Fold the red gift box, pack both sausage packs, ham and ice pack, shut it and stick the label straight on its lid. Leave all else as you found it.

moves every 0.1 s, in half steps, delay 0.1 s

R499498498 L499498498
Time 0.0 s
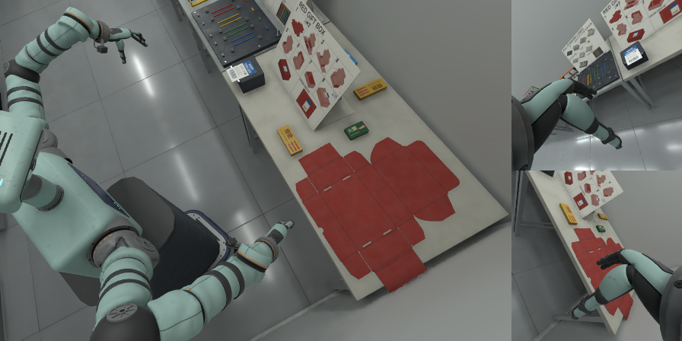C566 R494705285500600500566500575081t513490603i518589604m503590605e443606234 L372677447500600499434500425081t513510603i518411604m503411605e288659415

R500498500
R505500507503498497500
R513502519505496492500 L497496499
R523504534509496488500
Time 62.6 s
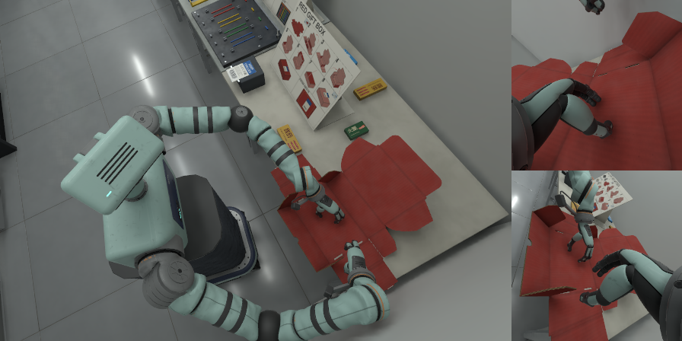C566 R545719271495600507528494596044t512511605i518567605m504568605e485715226 L538749307503596473408513537042t513487602i518433605m503432606e466696382

R531508508496548501500 Lt498510500
R531508510494546502500
R531510510494546502500
R531508508496544501500
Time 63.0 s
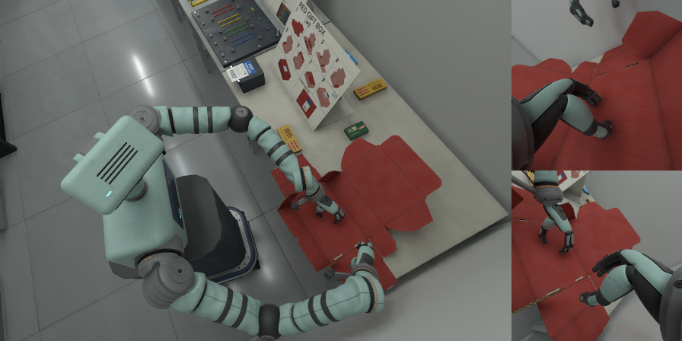C566 R552721272495600506560498580044t512511605i518567605m504568605e485718229 L538749307503596473408513537042t513487601i518433605m503432606e466696382

R517504506498528501500
R504500505
Lt498509501
hold
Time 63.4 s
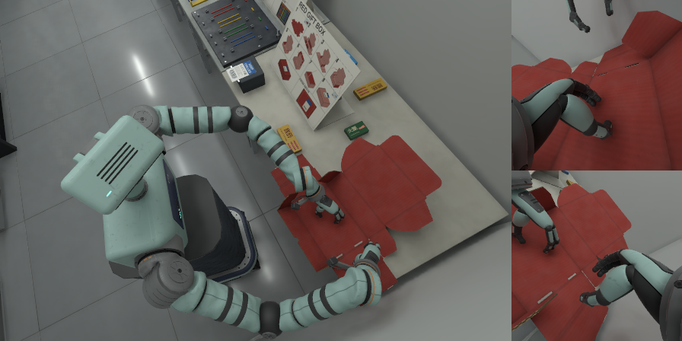C566 R555723273495600506573500569044t512511605i518567605m504568605e486719231 L538749307503596473408513537042t513487601i518433605m503432606e466696382

hold
hold
Lt498508501
R496496501
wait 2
Lt497507502
hold
R520506508495508498500
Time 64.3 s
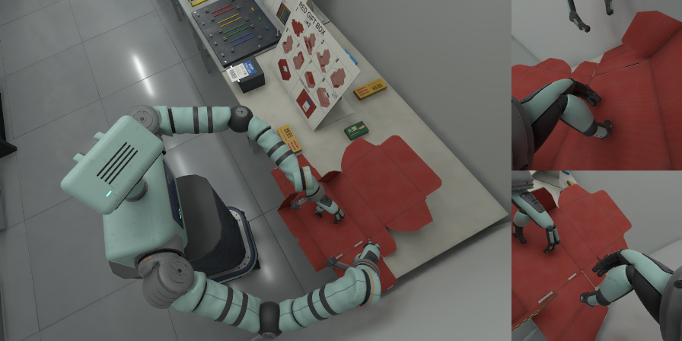C566 R555722273495600506573500569044t512511605i518567605m504568605e485719231 L537749307503596473408513537041t513486601i518433605m503432606e466696382

R560518519492520495500e522492549 L499512503t498507501
R589526527488526491500 L499514503t498507501
R596530531486530490500 Lt498506501
R593532528486530490500 L499516503t498505501
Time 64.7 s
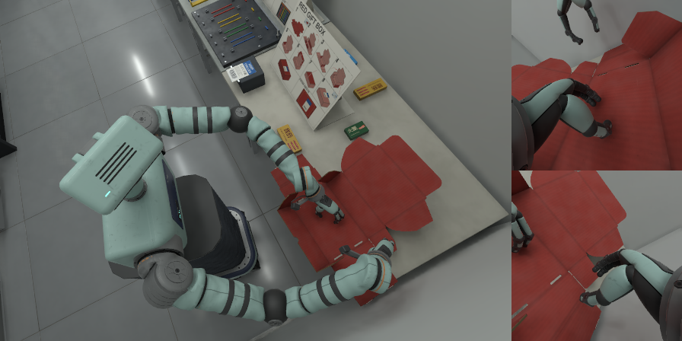C566 R572728278500600498584501555044t512511605i518567605m504568605e491714242 L537749308503596473408513537041t514486601i518433605m503432606e466696382

R591534527488528490500
R570544521490522491500 L498514501t497504502
R537562514493512494500 Lt497504502
R510570505496506495500 Lt497503502
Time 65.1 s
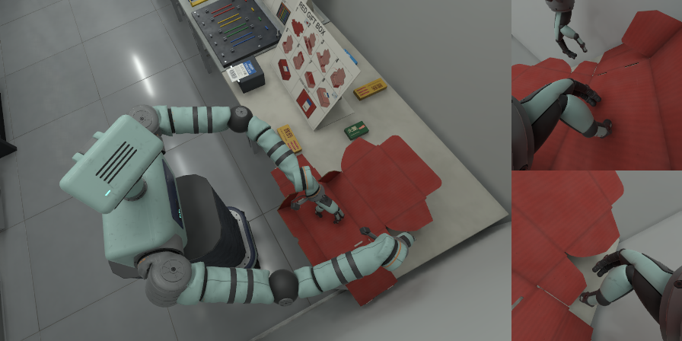C566 R586736282503600491591501542044t512511605i518567605m504568605e496707252 L537750308503596473408513537040t514485601i518433605m503432606e466696382

R492562495
R481536488501498497500 Lt497504502
R476500486506492500500 Lt496505503
R470476483511484500500
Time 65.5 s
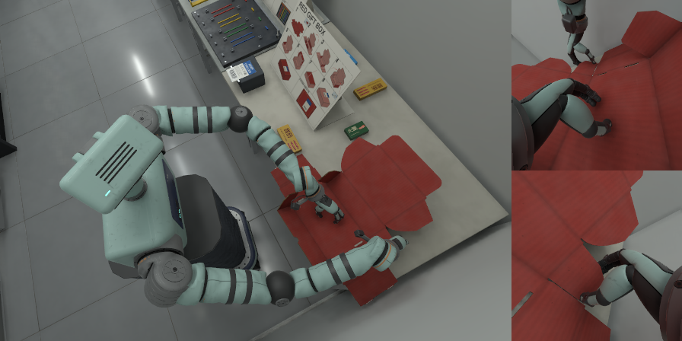C566 R583746280505600492590499543044t512511605i518567605m504568605e492715249 L537749308503596473408513537039t514484601i518433605m503432606e466696382

R465468481511478502500
R462472482512470504500 Lt496506502
R462478482515462505500i500499500 Lt496507502
R459482492514458503500 Lt496508502
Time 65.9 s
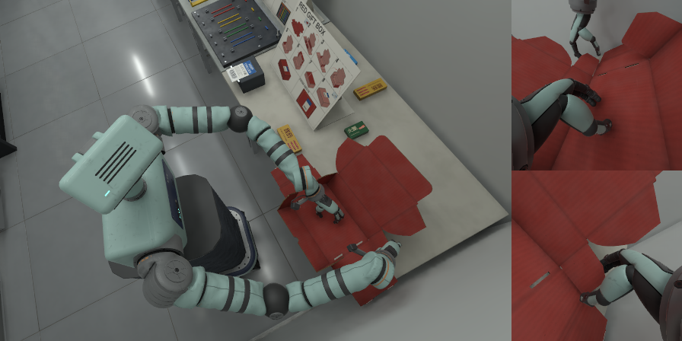C566 R575740277503600503579496561044t512511605i518569605m504568605e489718241 L537749308503596473408513537039t513484603i518433605m503432606e466696382

R451484507510460498500i500498500
R453486528509462497500 Lt496509502
R461492544508460497500
R472502557503456497500 Lt497509502
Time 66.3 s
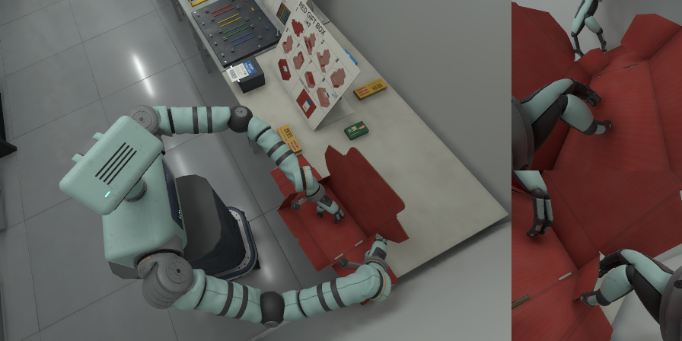C566 R566738279504599510561490579043t512511605i517568605m503566605e486721238 L538749307502596473408513537040t511485604i518433605m503432606e466696382

R486512561498454494500 Lt499510501
R499526556495458493500
R510536552495466493500i500501500 Lt499512500
R514534538496476495500 Lt499513500
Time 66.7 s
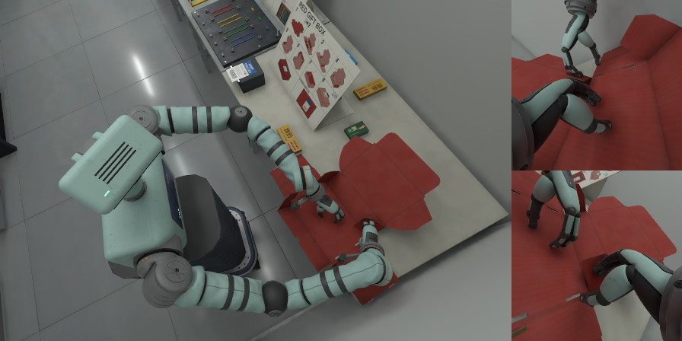C566 R564742292505599510532489594043t512511605i518566605m503567605e489719244 L537749308503596473408513537039t512484604i518433605m503432606e466696382

R509518518i500501500 Lt499514500
R504480499500498500500m500502500 Lt499514501
R499434481501498504500 Lt499515501
R498404471500496506500 Lt499515500
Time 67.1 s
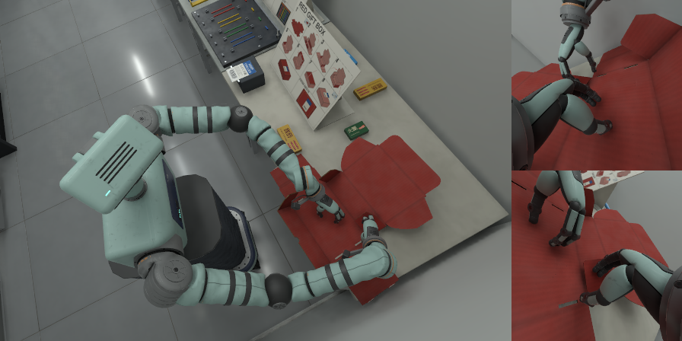C566 R565742295505599510524489596044t512511605i518567605m504568605e492716249 L538749308503596473408513537040t512485604i518433605m503432606e466696382

R497396467501496508500m500500501 Lt499516500
R498408471501494502500m500499500 Lt499517500
R497436475499488492500 Lt499517500
R496468482496484478500
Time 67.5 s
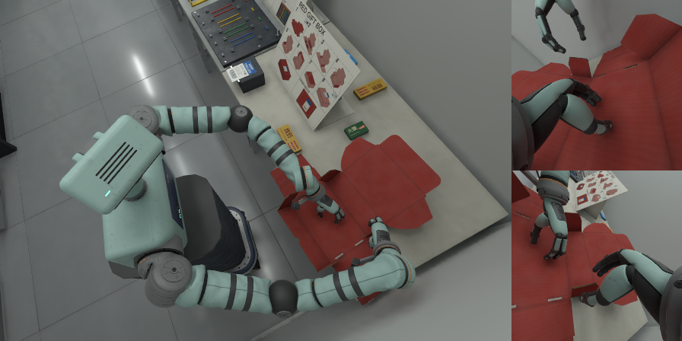C566 R565721287504599510518489598044t512511605i518567605m504568605e496706244 L538749308503596473408513537040t512485604i518433605m503432606e466696382

R497498491496480465500 Lt499518500
R498516494494476460500e479544495
R498520494495474457500e478546497 Lt500519499
R496522495494474455500
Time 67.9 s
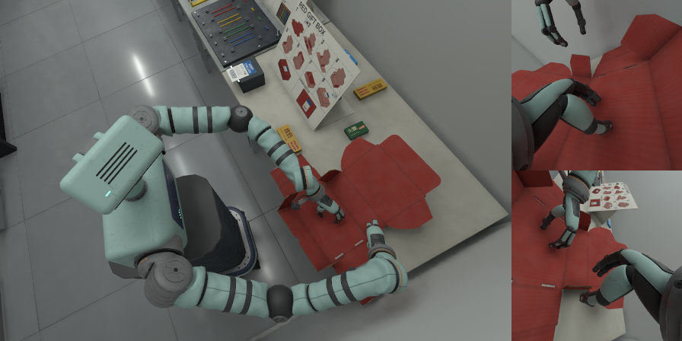C566 R565722286528596509501490600044t512511605i518567605m504567605e493711242 L538749307503596473408513537041t512486604i518433605m503432606e466696382

R496522495492476456500 Lt500520499
R499516496495482468500
R499506498499492485500 Lt500518500
hold
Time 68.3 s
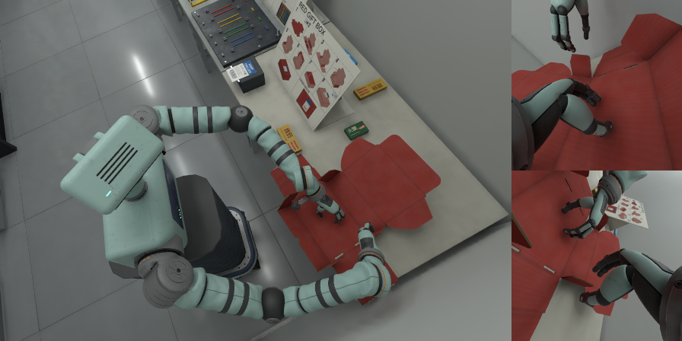C566 R565726284551585512484496599044t512511605i518567605m504567605e488720240 L538749308503596473408513537042t513487604i518433605m503432606e466696382

R499498503500500500500
Lt500518499
R504506505500498500500t500505500i500495500m500495500 Lt501517499
R510522511500494500500
R514532514500492500500t500505500i500495500m500495500
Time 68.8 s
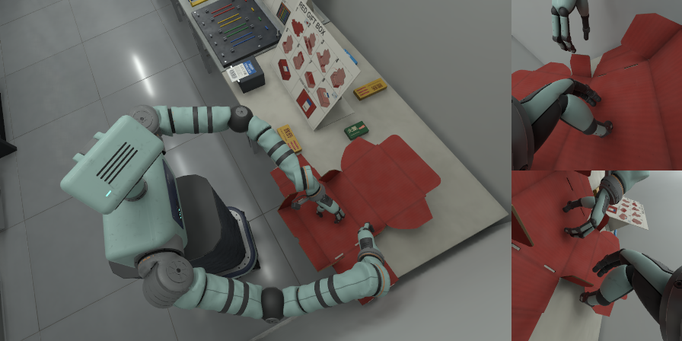C566 R566727285552585512483496598042t512512605i518566605m504566605e487721240 L538749308503596473408513537042t513487603i518433605m503432606e466696382

R516532515500492500500t500505500i500495500m500495500 Lt501515500
R516530513498492501500t500504500i500496500m500496500
R511526513498492501500t500505500i500495500m500495500 Lt501513500
R508516510499494503500t500505500i500495500m500495500
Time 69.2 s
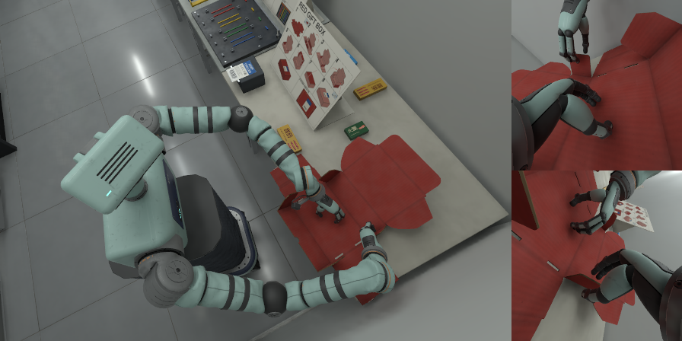C566 R569734288551585515477496597029t512518605i518560605m504560605e489720244 L538749308503596473408513537042t513487602i518433605m503432606e466696382

Rt500505500i500496500m500496500 Lt501511501
R499498503499498504500t500505500i500495500m500495500 Lt501510501
R497498503498498505500t500505500i500495500m500495500
R499498503498498505500t500505500i500495500m500495500
